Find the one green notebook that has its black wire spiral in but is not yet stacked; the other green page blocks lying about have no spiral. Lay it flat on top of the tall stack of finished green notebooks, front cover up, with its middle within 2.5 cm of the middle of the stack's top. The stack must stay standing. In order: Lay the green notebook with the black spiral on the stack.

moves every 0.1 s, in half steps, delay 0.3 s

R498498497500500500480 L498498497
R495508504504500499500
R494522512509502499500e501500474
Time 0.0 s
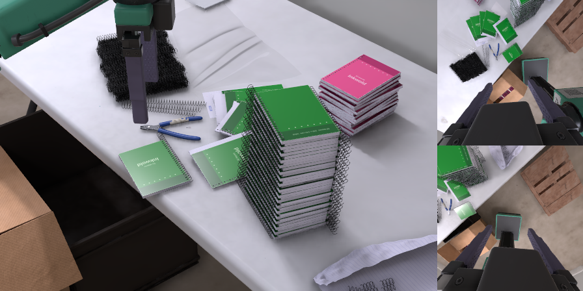C539 R476632438500600500492500400080e422600397 L452624534500600500492500400080e387599530

R489544525515504497500e507504452
R485566543524504495500e507508438
R480578557530504493500
R477582564532506494500
R475584568534506495500
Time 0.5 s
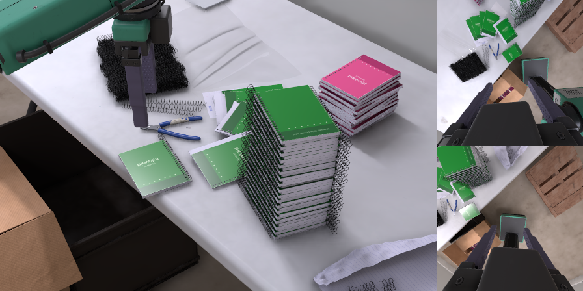C539 R474641444503599510490510401060e423600388 L452624533500600500492500400080e387599530

R475584568534506495500
R477584567532506494500e514522472
R478584568532506494500e517524483
R480584567532506494500e524528492
R478584565532506494500e530532500
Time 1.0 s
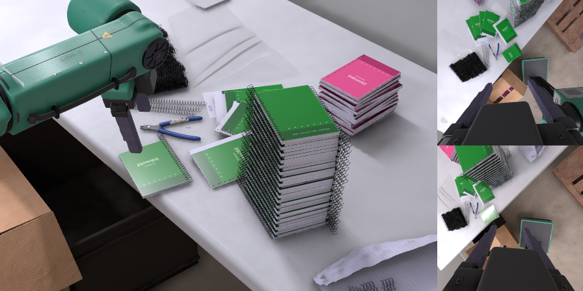C539 R469664462510592537487538409060e425605378 L452624533500600500492500400080e387599530

R477584564532506494500e531534509
R479586563534506495500e535536521
R482588560532506494500
R481588556532506494500
R482590553534506492500
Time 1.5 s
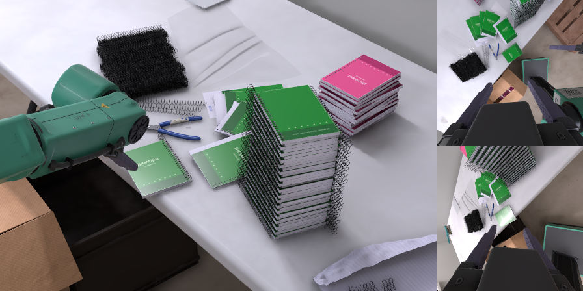C539 R464689482518575564485566426060e432613379 L452624533500600500492500400080e387599530

R483592547534506492500e542574554
R487594539534508492500e541598546
R489596533534508492500
R491592524534506492500e526650508
R493582515530506493500e508656487
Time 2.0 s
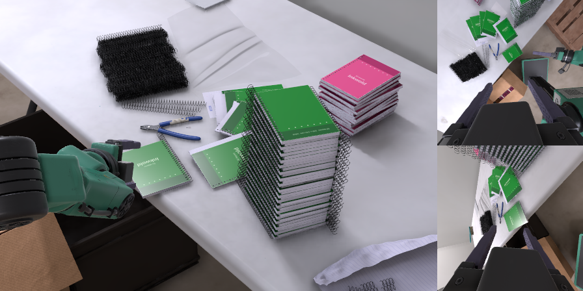C539 R460712495526551582486586451060e443630392 L452624534500600500492500400080e387599530

R496566505521506495500e492632479
R497546500514504495500e485594479
R498526497508502497500e488554487
hold
R499502498
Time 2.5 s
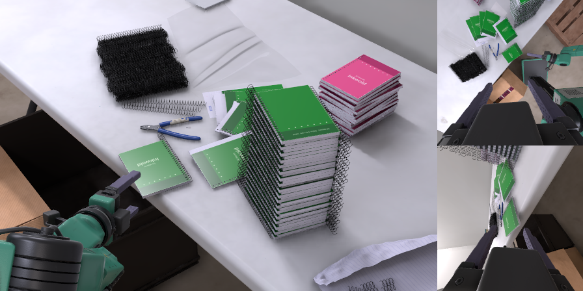C539 R459729499532532589489595470060e445664390 L452624533500600500492500400080e387599530

hold
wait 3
R498496497
hold
hold
R497500500502500499476
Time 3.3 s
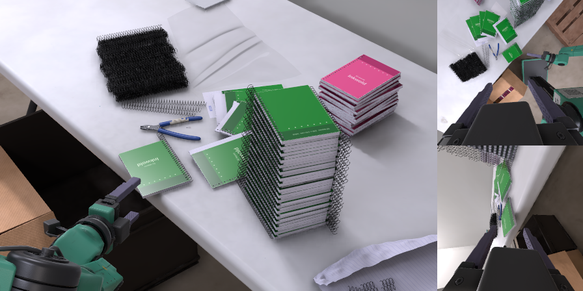C539 R459730499532531590489595471060e444666389 L452624533500600500492500400080e387599530

R500504503506500498500
R500510507512500496500e490534503
R503518515520500493500e480556510
R504524519527500490500e472568523
R505520524532500489500e467568536
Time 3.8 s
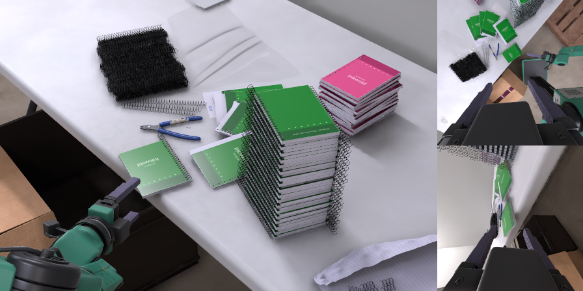C539 R459731499532528590491596474038e443670389 L452624533500600500492500400080e387599530

R506514528530500490500e466558542
R507506530520500493500e472542540
R507504530509500496500e479524535
R508500524e487510527
R505498516e492506516
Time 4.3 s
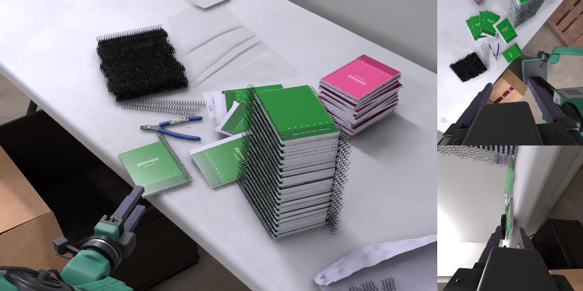C539 R461736507533501594500600499036e435685398 L452624534500600500492500400080e387599530

R503498508
hold
hold
hold
R499498498500500500464
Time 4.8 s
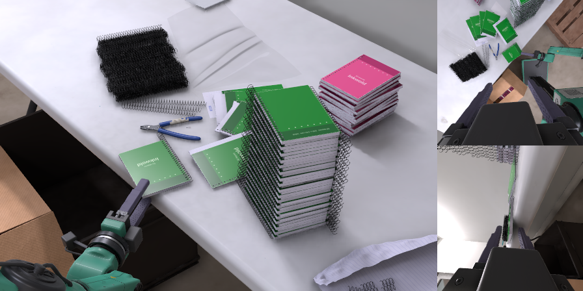C539 R462736511533500594500600500036e433687402 L452624533500600500492500400080e387599530

hold
hold
hold
hold
hold
R499494498
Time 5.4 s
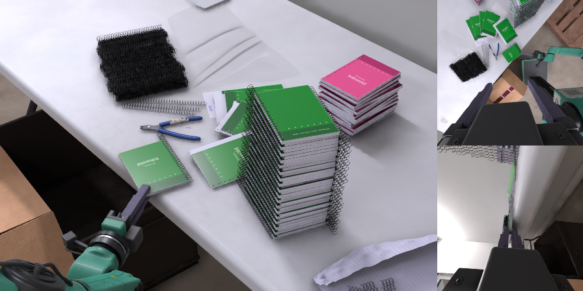C539 R462736511533500594500600500006e433687402 L452624533500600500492500400080e387599530

R499482498
R499466498
R499452498
R498450497
R498462497
R497478500
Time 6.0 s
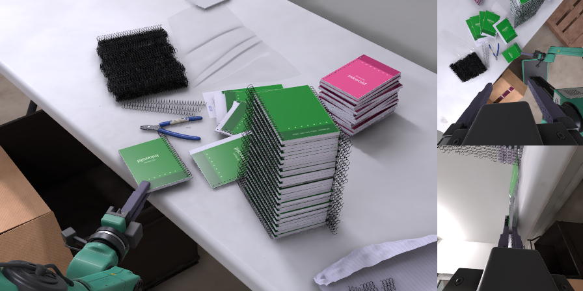C539 R463730511534500594500600499006e436684399 L452624533500600500492500400080e387599530

R497490500
R497496500501500502500
hold
hold
R499480498
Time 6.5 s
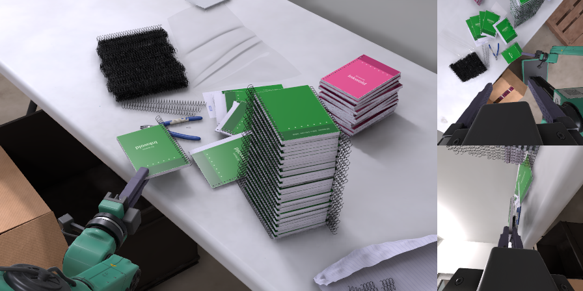C539 R462725511533500594500600500006e437682396 L452624533500600500492500400080e387599530

R499458498
R500428497
R504404495
R508390494e518460464
R514388492503502498500e516458468
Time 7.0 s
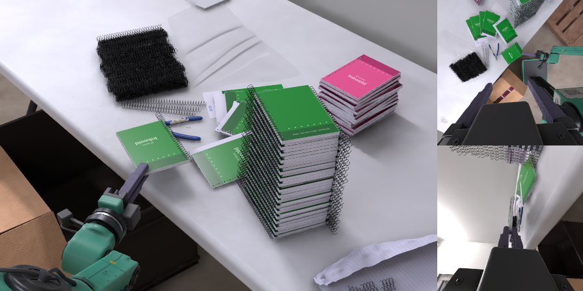C539 R463717511534501594499600499006e439680392 L452624534500600500492500400080e387599530

R523388488503508498500e510468470
R534390482502516499500e507470472
R551398475502522499500e509462479
R566410469502526499500e511454485
R580430461502528499500e509454486
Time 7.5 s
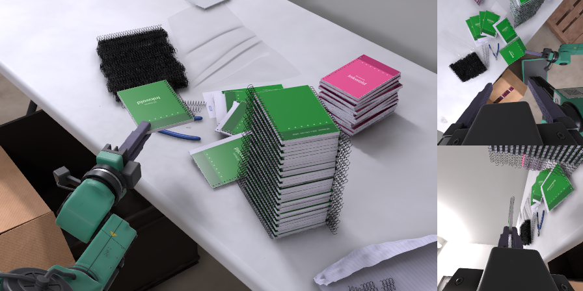C539 R467691508537501593500600500006e442670383 L452624533500600500492500400080e387599530

R593446454502530499500
R602464450503530500500
R607478449503530500500
R605492448502532499500
R601502448499530498500
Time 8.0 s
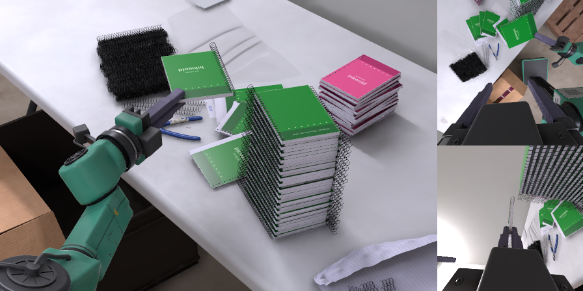C539 R488672499558500581500600500006e444659379 L452624533500600500492500400080e387599530

R585512457500524500500
R565518467500516500500
R539522479502508499500
R518522487
R504520495500502500500
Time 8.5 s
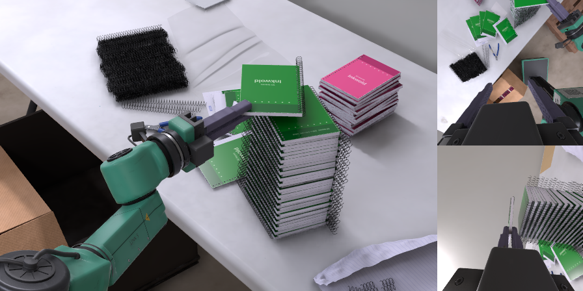C539 R514673486577500564500600500006e444660380 L452624533500600500492500400080e387599530

R498516497
R496508498
hold
hold
R499498498
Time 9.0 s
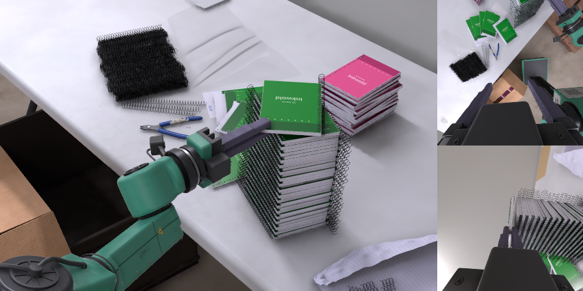C539 R518678484578500562500600500006e444663381 L452624533500600500492500400080e387599530

hold
R497498500500500500530
hold
hold
hold
R495498496
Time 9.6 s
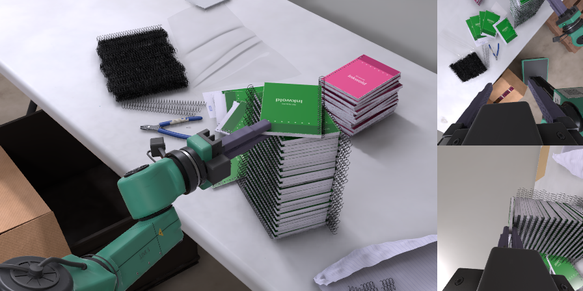C539 R518678484578500562500600500026e444663381 L452624533500600500492500400080e387599530

R487498489
R477496479
R461494467
R448492456
R445488456
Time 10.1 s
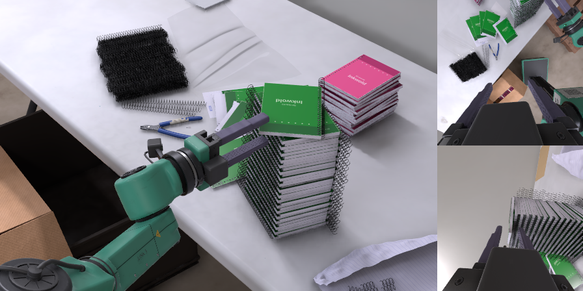C539 R516678482578500562500600500036e443663379 L452624534500600500492500400080e387599530

R450484459
R464486472
R477490482
hold
R495498496
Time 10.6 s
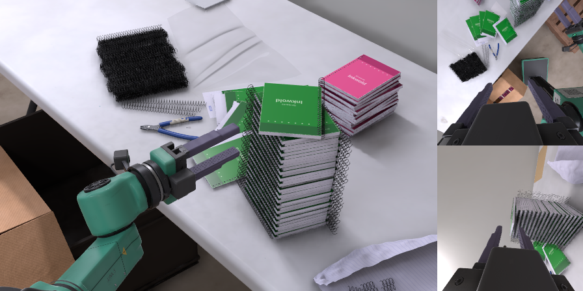C539 R503676472578500562500600500036e439660366 L452624533500600500492500400080e387599530

hold
hold
hold
hold
hold
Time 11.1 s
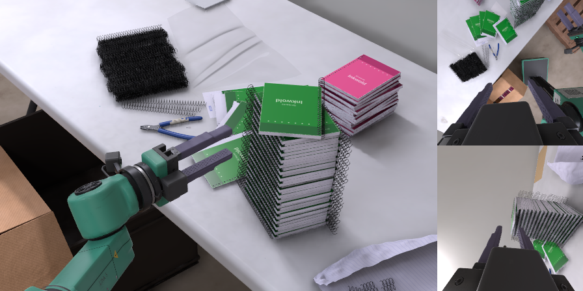C539 R502675471578500562500600500036e438660365 L452624533500600500492500400080e387599530

hold
hold
hold
hold
hold
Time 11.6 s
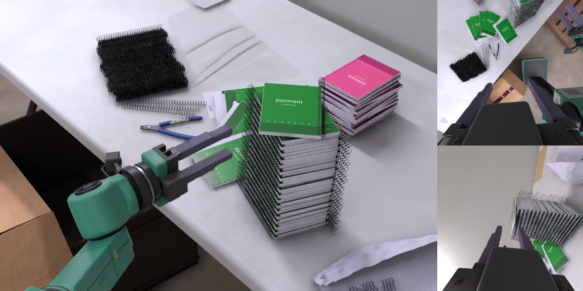C539 R502675472578500562500600500036e438660365 L452624533500600500492500400080e387599530

done
